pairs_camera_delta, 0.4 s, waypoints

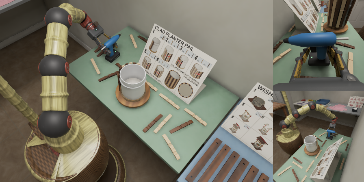R -163 -278 1285, 69 71 12, -60 67 -44, 65. Base. Camera 1001, 0 -55 -83

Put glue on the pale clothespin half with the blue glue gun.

position x=+0 y=+0 z=+0 rotation rx=-0.1 ry=+0.0 rz=+0.0 grip=-12
